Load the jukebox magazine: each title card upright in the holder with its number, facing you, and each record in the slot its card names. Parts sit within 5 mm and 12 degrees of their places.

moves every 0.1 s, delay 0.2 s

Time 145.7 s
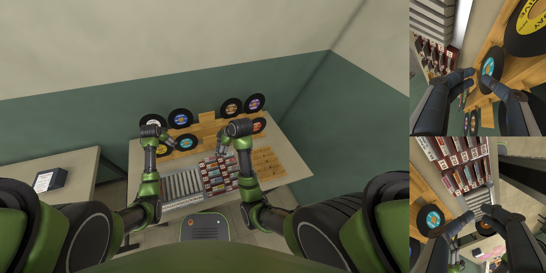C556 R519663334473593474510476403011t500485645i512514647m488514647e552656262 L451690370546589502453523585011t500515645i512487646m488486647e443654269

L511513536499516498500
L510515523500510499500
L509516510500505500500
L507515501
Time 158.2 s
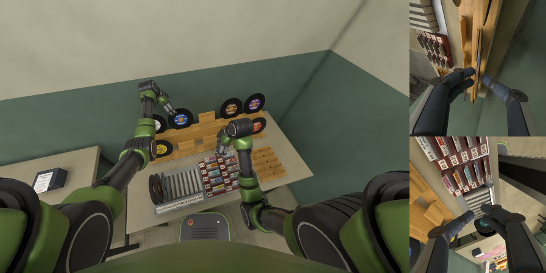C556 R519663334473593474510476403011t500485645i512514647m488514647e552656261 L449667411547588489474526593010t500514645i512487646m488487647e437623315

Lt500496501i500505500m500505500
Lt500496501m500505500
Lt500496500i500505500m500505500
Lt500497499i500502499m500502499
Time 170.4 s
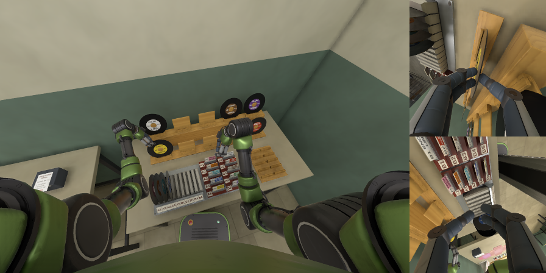C556 R519663334473593474510476403011t500485645i512514647m488514647e552656262 L412700370547587489463531587001t500509646i512491646m488490647e428647282

L501478502t500489495i500505497m500509496
L503469502500499500500t500484492i500508495m500514494
L510462498501494500500t500483491i500510495m500515493
L519461492502487500500i500511495
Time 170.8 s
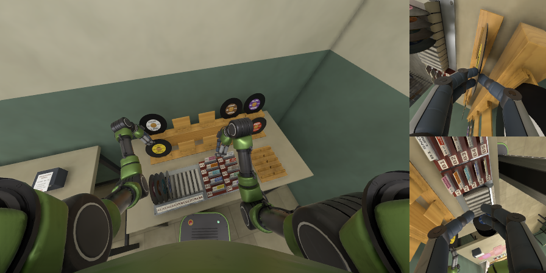C556 R519663334473593474510476403011t500485645i512514647m488514647e552656262 L412694371547587489462531587000t500506645i512493646m488491647e428647283

L527466484503481501500t500485493
L531472480503478501500m500514494
L533479476503477501500
L533484474504476500500
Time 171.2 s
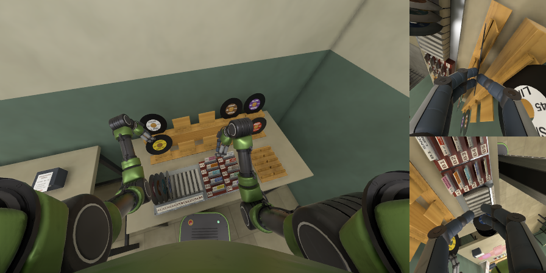C556 R519663334473593474510476403011t500485645i512514647m488514647e552656262 L419682368547588500447528580000t500506645i512493646m488492647e433651275

L533489470504476500500
L533491467503476500500
L533494464503476501500
L532495462503476501500
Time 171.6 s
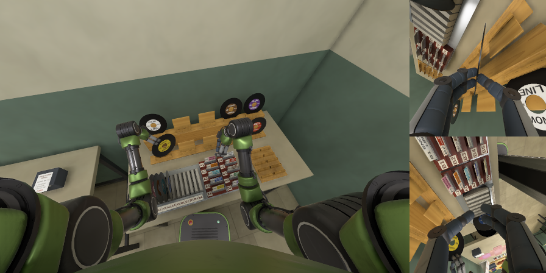C556 R519663334473593474510476403011t500485645i512514647m488514647e552656262 L430678359544588517426525563000t500506645i512493646m488492647e440656260

L531498459503476501500
L529499457503476501500
L527501455503476501500
L526502453503476501500
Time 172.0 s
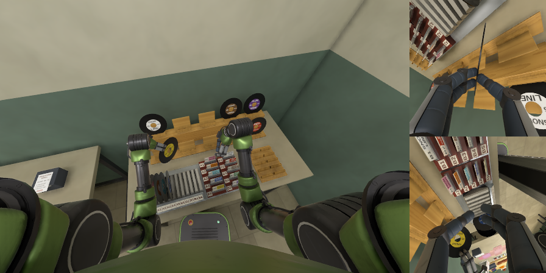C556 R519663334473593474510476403011t500485645i512514647m488514647e552656262 L440677346535588532411521540000t500506645i512493646m488492647e445658242

L524503451503476501500
L522504450502476501500
L519504450502476502500
L516505449502476502500
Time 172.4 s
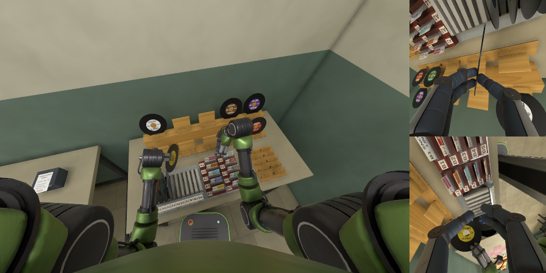C556 R519663335473593474510476403011t500485645i512514647m488514647e552656262 L448678331523587543403519514000t500506645i512493646m488492647e443655223

L514506448502476501500
L512507446502477501500
L509508448502481501500
L506509453501485501500
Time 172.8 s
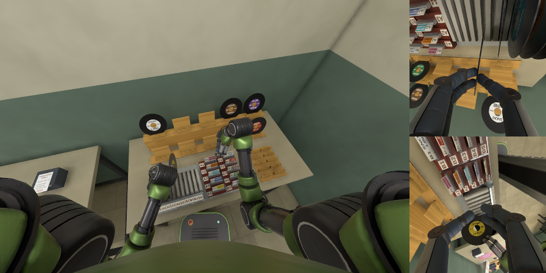C556 R519663335473593474510476403011t500485645i512514647m488514647e552656263 L453680313508586550402517487000t500506645i512493646m488492647e431651212

L502509465500491500500
L501507477
L501505488
hold
